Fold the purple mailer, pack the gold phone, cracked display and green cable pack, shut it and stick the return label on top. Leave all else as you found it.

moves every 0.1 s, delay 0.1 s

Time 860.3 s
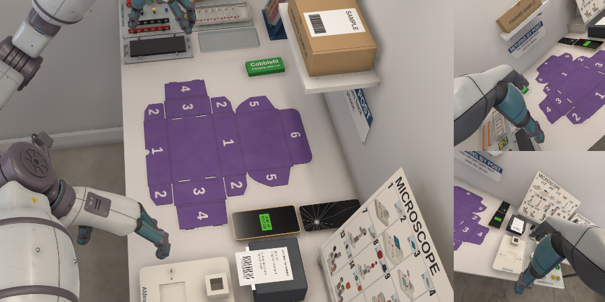C554 R456713357500600499600500491119t521486652i530630654m506630655e449657245 L462721513500600500400500509119t521514652i530370654m506370654e361749507

hold
R500497500e507511502 L500497500
R499489500e516525505 L500489500e507496498
R500482500e520530509 L500481500e511491497
R501479499e517526511 L501477500e509486497
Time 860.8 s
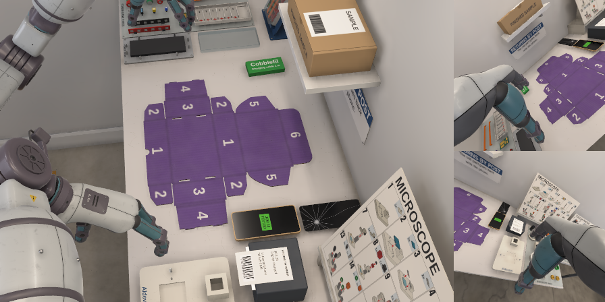C554 R455709357500600500600500492119t521486652i530630654m506630655e452661246 L462717514500600500400500509119t521514652i530370654m506370654e362748507

R500481499e515523512 L500480499500500500500e506484498
R500487500e511520510 L500486500e505490498
Re506512506 Le505498498
L501500500
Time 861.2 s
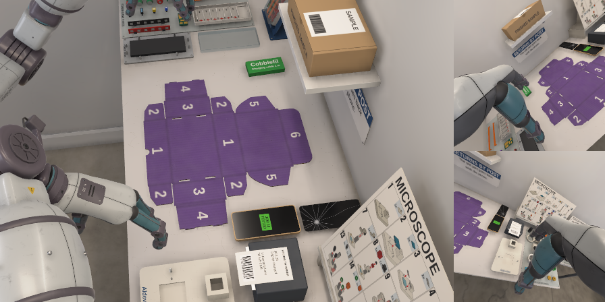C554 R455702357500600500600500492119t521486652i530630654m506630655e458671250 L462710514500600500400500509119t521514652i530370654m506370654e366742506

R501501500
R500500500
hold
L500500500
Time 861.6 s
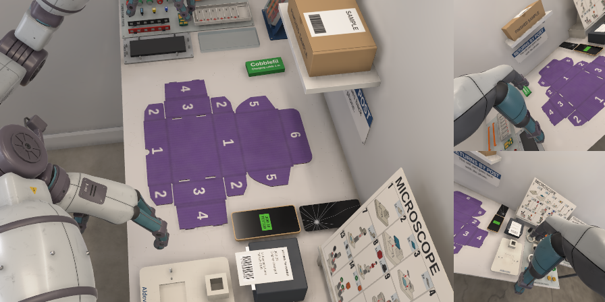C554 R456703357500600500600500492119t521486652i530630654m506630655e458672250 L462710513500600500400500509119t521514652i530370654m506370654e366742505

L501501499
L503502498
L506503495e504501499
L509504493499499501500e507502498
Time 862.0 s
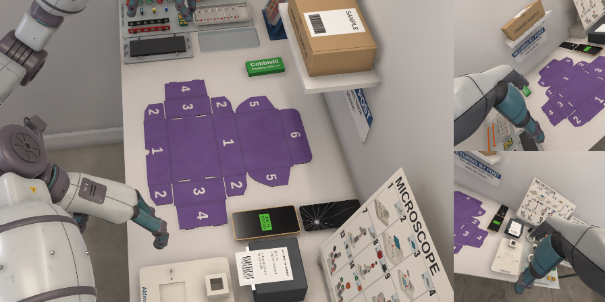C554 R456703357500600500600500492119t521486652i530630654m506630655e458672251 L463711513500600500400500509119t521514652i530370654m506370654e366742505

L511505490e508502498
L514507487499499501500e508503498
L517508484499499500500e510505497
L520509481499498500500e512504497
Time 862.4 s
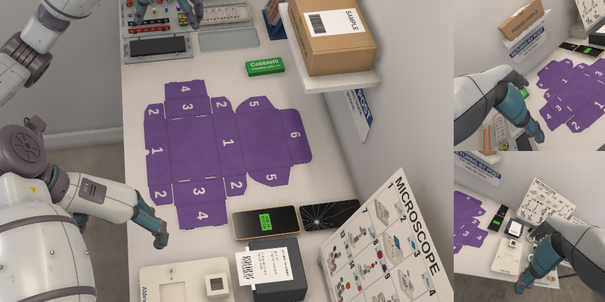C554 R456703357500600499600500492119t521486652i530630654m506630655e458672251 L468713508498600498400498508119t521514652i530370654m506370654e370743505

L522510478e513505496
L524510475499499500500e515504496
L525511472499498500500e517505495
L527511469499498500500e518506494
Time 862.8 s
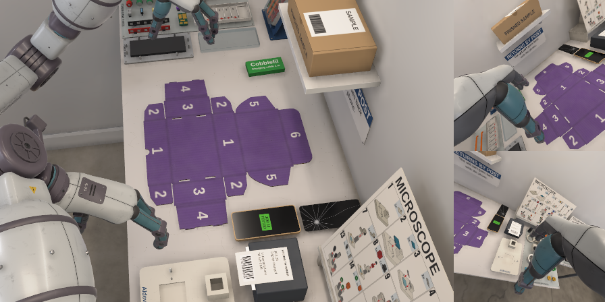C554 R456703357500600499600500492119t521486652i530630654m506630655e458672251 L477718498497600497400497505119t521514652i530370654m506370654e375745503

L528511466e521505493
L528510463499499499500e520504493
L528511460e521504493
L528509457499499499500e522503493
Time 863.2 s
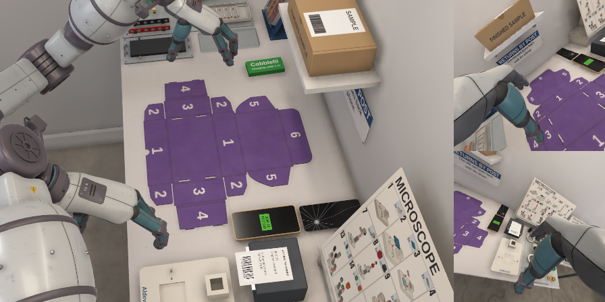C554 R456703357500600499600500492119t521486652i530630654m506630655e458672251 L489723483497600496400497503119t521514652i530370654m506370654e384746501

L528509454499499498500e524502492
L527507452e525501491
L525507450499500498500e524501491
L524506449499500497500e524499491
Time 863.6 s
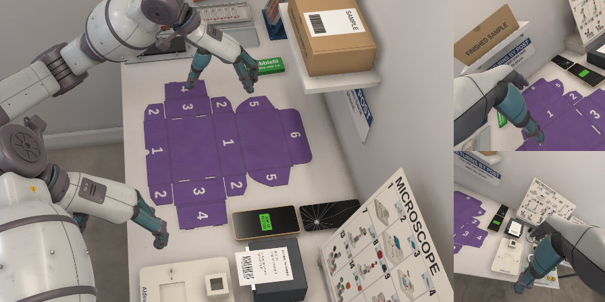C554 R456703357500600499600500492119t521486652i530630654m506630655e458672251 L501727464498600496400498501119t521514652i530370654m506370654e394746498

L522506448500500496500e524498491
L520506447500501496500e523497491
L518505447500501496500e523495491
L515504448500501496500e523493491
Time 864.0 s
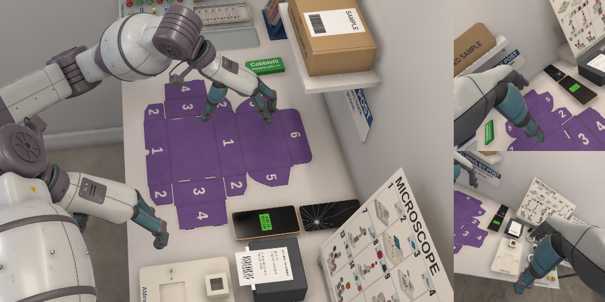C554 R456703357500600499600500492119t521486652i530630654m506630655e458672251 L510730442502600497400502502119t521514652i530370654m506370654e405744494

L512504448499501496500e522493491
L510504450499502496500e520491492
L508504453500502496500e519489493
L505504455500502496500e518490493
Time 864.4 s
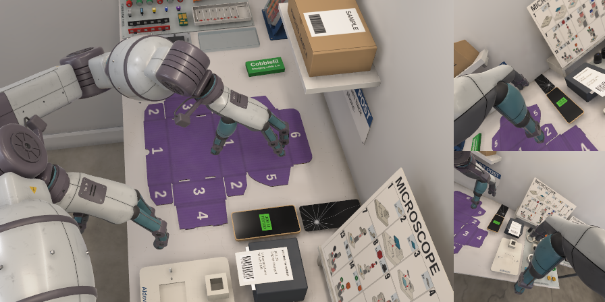C554 R456703357500600499600500492119t521486652i530630654m506630655e458672251 L516732421507600498400507503119t521514652i530370654m506370654e415741490

L503504457500502496500e517489494
L502504460500502497500e516488494
L501504464500502497500e514488495
L500504467499502497500e512489495
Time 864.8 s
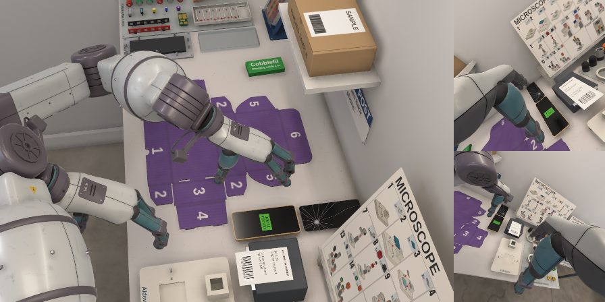C554 R456702357500600499600500492119t521486652i530630654m506630655e458672251 L517734403511599499401511506119t521514652i530370654m506370654e423736487

L499504471499501497500e511489496
L498504475500501498500e510489497
L498504478500502498500e509491496
L498503480500502498500e507492498
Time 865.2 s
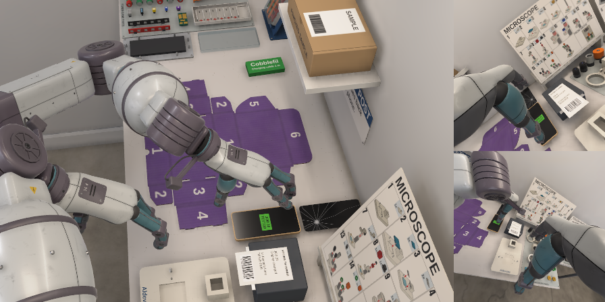C554 R456703357500600499600500492119t521486652i530630654m506630655e458672251 L517736391515599499401515507119t521514652i530370654m506370654e428731485

L497503484e506493498
L498502487500501499500e505494498
L498502490e503495500
L499501493500501499500e502497500
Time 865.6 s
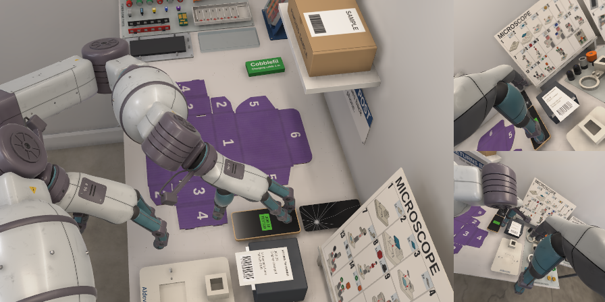C554 R456703357500600499600500492119t521486652i530630654m506630655e458672251 L516737385517599499402517509119t521514652i530370654m506370654e431728483

Le501499500
L500501499
hold
L500500500
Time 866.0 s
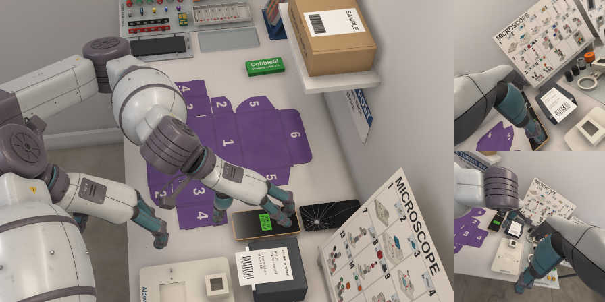C554 R456703357500600500600500492119t521486652i530630654m506630655e458672251 L516737383517598499402517510119t521514652i530370654m506370654e432727483

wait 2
B499502501
B498505502
B497510504
B496514506
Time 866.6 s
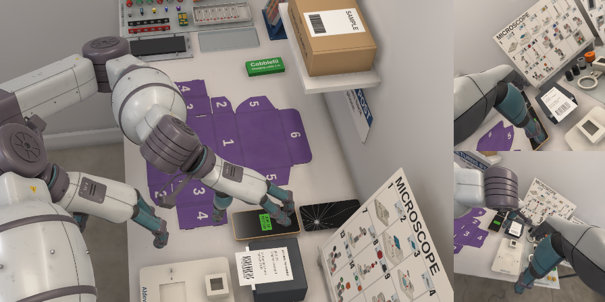C554 R455703358500600500600500492119t521486652i530630654m506630655e458672252 L516737384517598499402517510119t521514652i530370654m506370654e431727484

B495518507
B493521509
B492524510
B491527511
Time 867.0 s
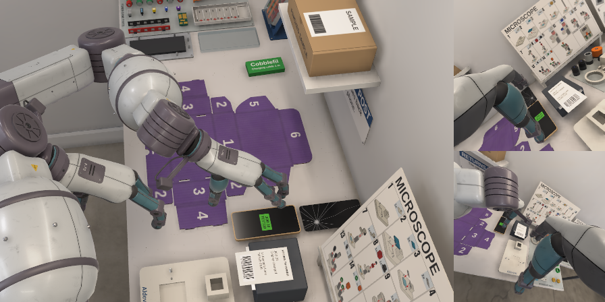C554 R454703368500600500600500494119t521486652i530630654m506630655e458672262 L513737396517598499402517507119t521514652i530370654m506370654e427727494

B490530512
B489532514
B489534515
B488536515
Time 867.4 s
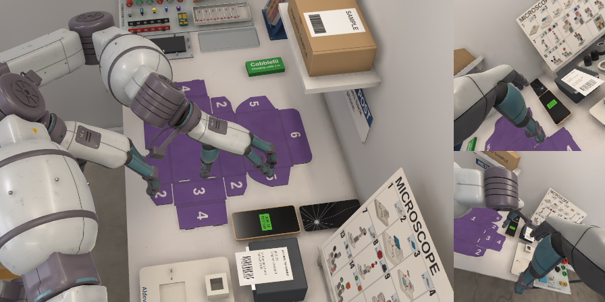C554 R449703385500600500600500498119t521486652i530630654m506630655e458672279 L508737415517598500402517504119t521514652i530370654m506370654e418727510

B487538515
B487539516
B487539516
B487539516
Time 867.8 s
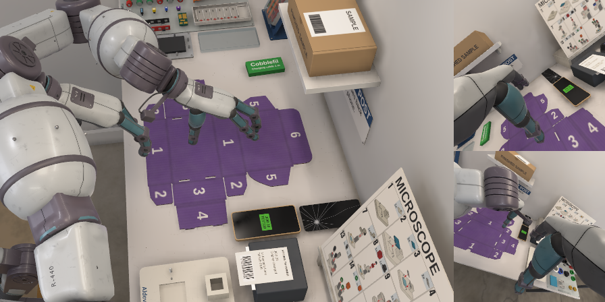C554 R443703407500600500600500502119t521486652i530630654m506630655e457672302 L500737440517598500402517499119t521514652i530370654m506370654e406727530

B487538516
B488537516
B488536515
B488535515
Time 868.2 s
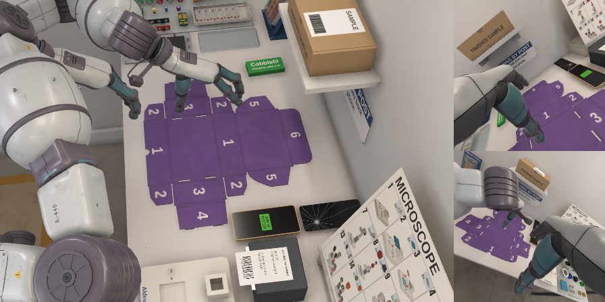C554 R436703430500600499600500507119t521486652i530630654m506630655e455672325 L491737465517598501402517495119t521514652i530370654m506370654e393727551

B489533514
B490531513
B491528512
B492525510
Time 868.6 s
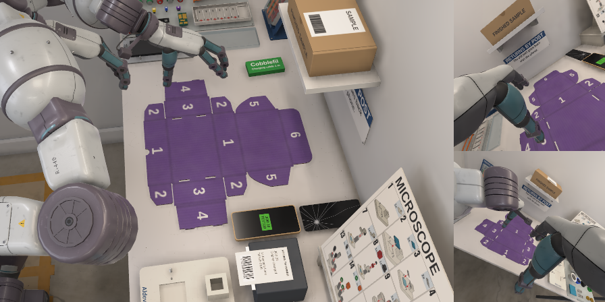C554 R428703449500600499599500511119t521486652i530630654m506630655e452672345 L482737486517598502402517490119t521514652i530370654m506370654e380727568

B493522509
B494519508
B495515506
B496511504
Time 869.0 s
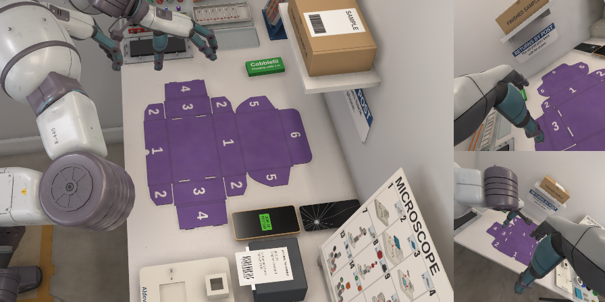C554 R423703461500600499599500514119t521486652i530630654m506630655e449672358 L476737500517598502402517488119t521514652i530370654m506370654e372727579

B498507503
hold
hold
hold
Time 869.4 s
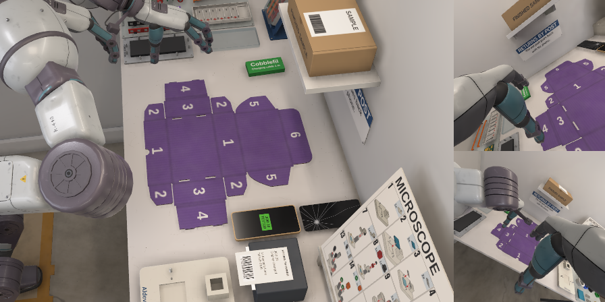C554 R421703466500600499599500515119t521486652i530630654m506630655e448672363 L474737505517598502402517487119t521514652i530370654m506370654e369727583

hold
hold
hold
hold
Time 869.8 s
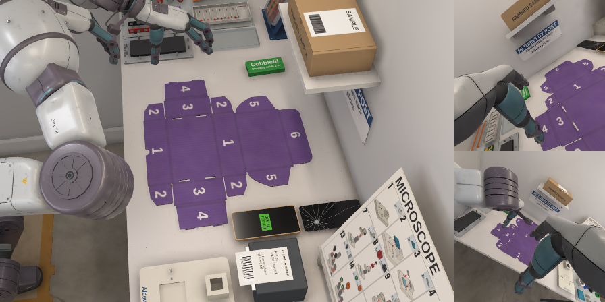C554 R421703465500600500599500515119t521486652i530630654m506630655e448672362 L474737505517598503402517487119t521514652i530370654m506370654e369727583

hold
hold
Ri499500500m500494500
Ri496500500m500465495
Ri493500499m501435470
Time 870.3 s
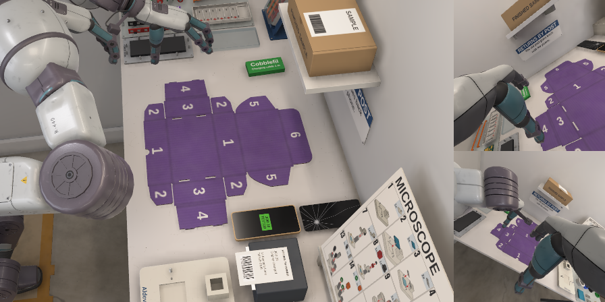C554 R421703465500600500599500515119t521486652i529630654m506627654e448672362 L474737505517598503402517487119t521514652i530370654m506370654e369727583

Ri493500499m502436449
Rm503461446
Rm502486466
hold
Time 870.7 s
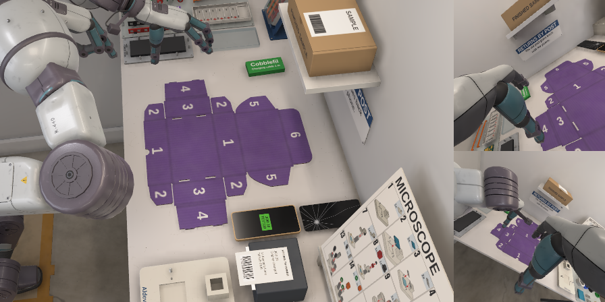C554 R421703465500600500599500515086t521486652i522629653m508556601e448672362 L474737505517598503402517487119t521514652i530370654m506370654e369727583

Rm500499496
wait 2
R501500500
R504501500501500500500
R509502499502499501500e501511493
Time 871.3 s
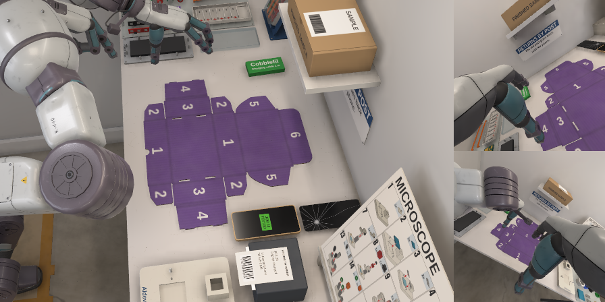C554 R421703465500600500599500515085t521486652i522629653m508555593e448672362 L474737505517598503402517487119t521514652i530370654m506370654e369727583

R514504498503499501500e502518490
R520505498504499501500e502522485
R524507497504499501500e502526481
R528509495505499501500e501532478
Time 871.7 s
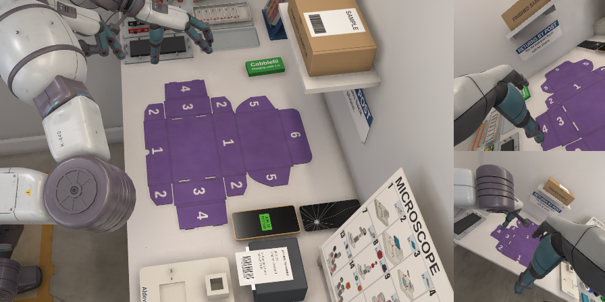C554 R427704465499600503599501516085t521486652i522629653m508555593e449679358 L474737505517598503402518487119t521514652i530370654m506370654e369727583

R532510492505499500500e499533476
R536514489505499499500e497537474
R540516486505499498500e495541469
R543519481504500498500e492542468
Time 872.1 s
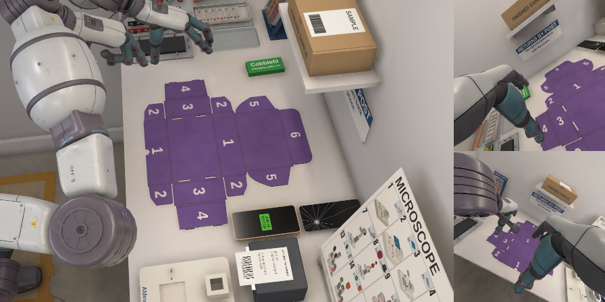C554 R440708463498599510598500518085t521486652i522629653m508555593e449693348 L474737505517598503402517487119t521514652i530370654m506370654e369727583

R544521477503501497500e489540468
R544523474502501496500e487540467
R543526471501501495500e484540467
R542528468500502495500e482538468
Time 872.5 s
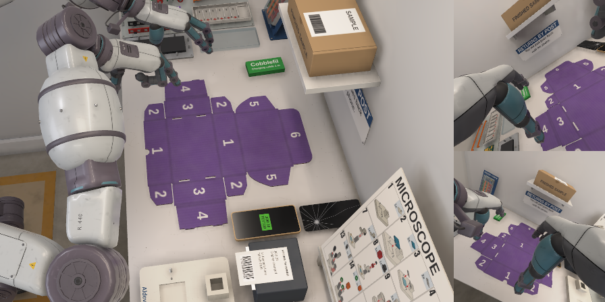C554 R459717454501599515598496518085t521486652i522629653m508555593e444710335 L474737505517598503402518487119t521514652i530370654m506370654e369727583

R539528465499502495500e480534469
R535529463497502494500e479531470
R532528463496502494500e479527473
R528526465496502495500e480523476
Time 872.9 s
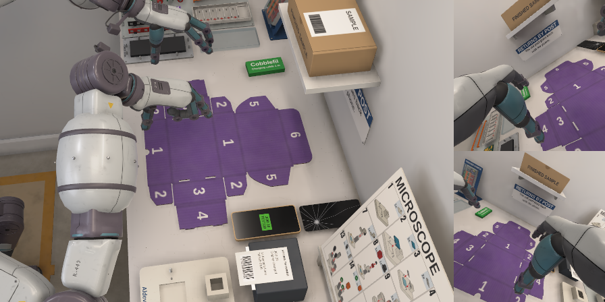C554 R476729439508599513598490516085t521486652i522629653m508555593e436725322 L474737505517598503402517487119t521514652i530370654m506370654e369727583

R524524467496502496500e482518479
R520521470495501496500e484516482
R515517475496501496500e486513485
R511513481497501497500e489509489
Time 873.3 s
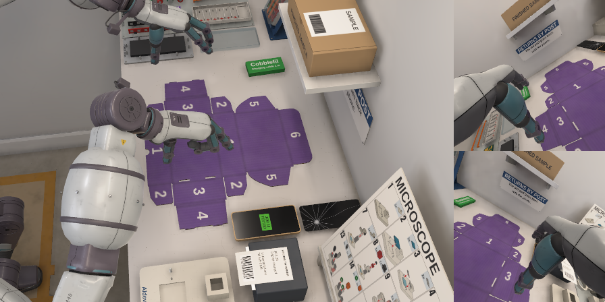C554 R487739425514599506598485515085t521486652i522629653m508555593e428733312 L474737505517598503402517487119t521514652i530370654m506370654e369727583

R507509487497501498500e493505493
R503505493e496503497
R501502497
hold
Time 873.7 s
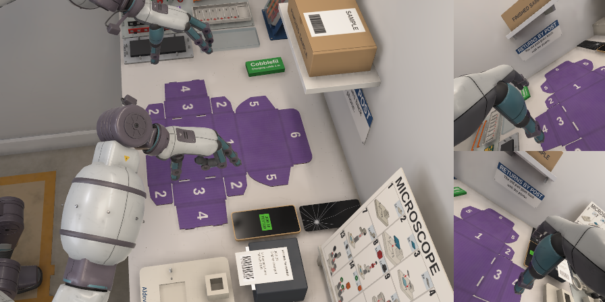C554 R491743418517599503598483514085t521486652i522629653m508555593e425736309 L474737505517598503402517487119t521514652i530370654m506370654e369727583

hold
hold
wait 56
R502501499500502500500i500497501
R514509493502514500500t500504501i500489502
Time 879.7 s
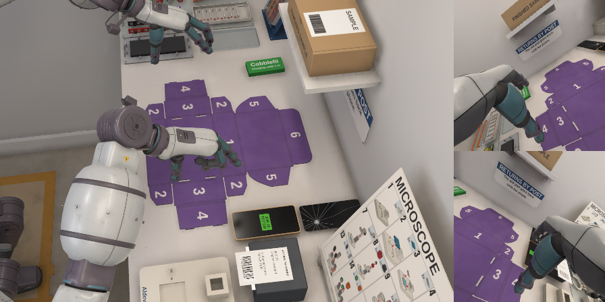C554 R491743418517598502598483514085t521486652i522629653m508555593e425736309 L474737505517598503402517487119t521514652i530370654m506370654e369727583

R527517485505526500500t500507502i500488502
R534522482506532499500t500510501
R535523481505534499500t500511500i500494500e509513523
R535523482505535499500t500508500i500498500e510512526
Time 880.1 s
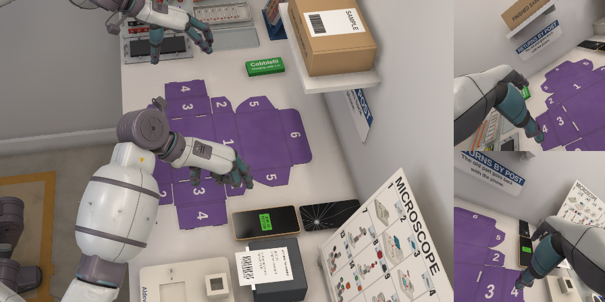C554 R502750412518598503596483476071t522495654i522617655m508555593e426741314 L474737505517598503402517487119t521514652i530370654m506370654e369727583

R535521481505535499500t500505501i500491501m500500498e510512529
R535522482505534499500t500501500i500499500m501500500e510512531
R537523485505534499500t500501500i500499500m500499500e512511535
R541523497506534499500t500512500i500491500m500500498e518505546
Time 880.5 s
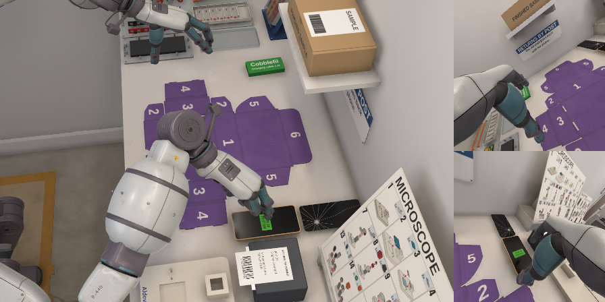C554 R517760404519598502572487432062t522501654i522612655m509555592e430746325 L474737505517598503402517487119t521514652i530370654m506370654e369727583

R545522508506533499500t500522500i501479500m500499496e525487551
R549520512505531499500t500499500i500502500m500500501e526479555
R552517509504528499500t500493499i500509499e523481560
R554512504503520499500t500487499i499514499e519481557
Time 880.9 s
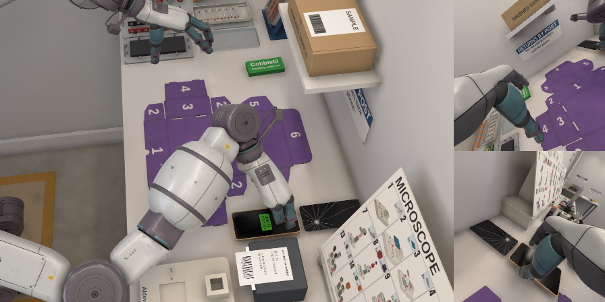C554 R537769407520598501533495406047t522512654i522604656m509554591e439743346 L474737505517598503402517487119t521514652i530370654m506370654e369727583

R555505500502512499500e515475550
R550500500502507499500
R543499504501504498500i500501500
R535498506500503498500
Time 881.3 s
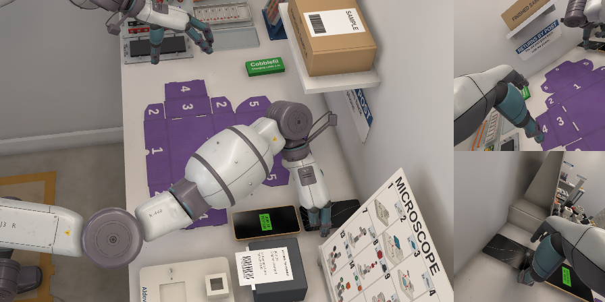C554 R559771407519598501516498401060t522503653i521613654m509554593e446733369 L474737505517598503402517487119t521514652i530370654m506370654e369727583

R520499504
hold
hold
hold
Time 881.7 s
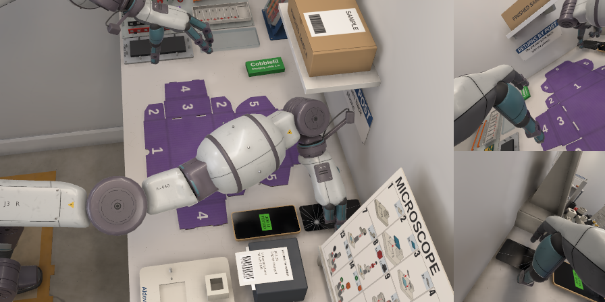C554 R566771408520598501514498401061t522502653i521613655m509554593e448725382 L474737505517598503402517487119t521514652i530370654m506370654e369727583

hold
hold
R500500501
R500500501
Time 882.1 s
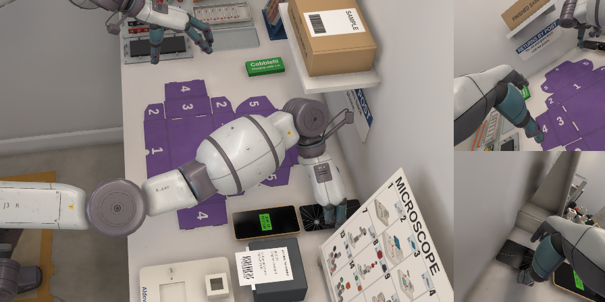C554 R566771408521598501514498401061t522502653i521613655m509554593e448725382 L474737505517598503402517487119t521514652i530370654m506370654e369727583

hold
hold
R502507500
R504514500
R503515500
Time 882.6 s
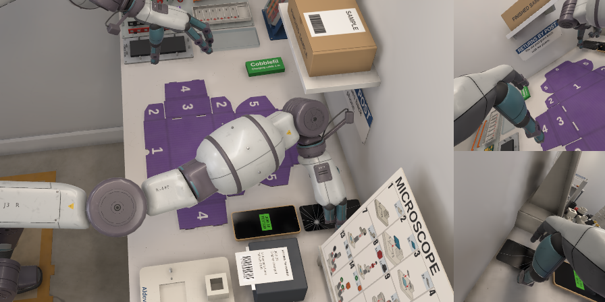C554 R566772409521598501514498401061t522502653i521613655m509554593e448725383 L474737505517598503402517487119t521514652i530370654m506370654e369727583

R501511501
R500506500
hold
hold
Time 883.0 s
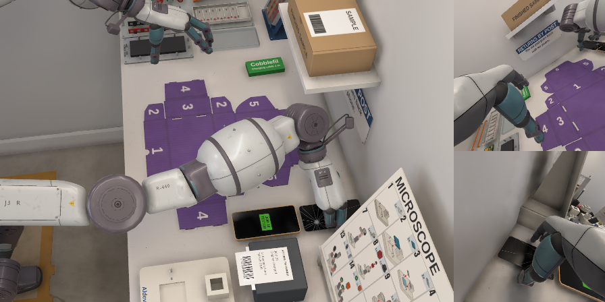C554 R567776409521598501514498401061t522502653i521613655m509554593e448726384 L474737505517598503402517487119t521514652i530370654m506370654e369727583

R500504500t499501500
hold
R500503500t499503500i500498500
R500499500t499506500i500494500
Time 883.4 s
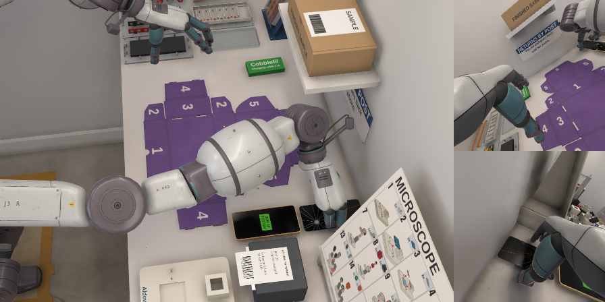C554 R567776409521598502514499401061t522502653i521613655m509554593e448726384 L474737505517598503402517487119t521514652i530370654m506370654e369727583

R500495500t499510500i500491500
R500495500t500512500i500489500
Rt500512500i500489500
Rt500511500i500489500
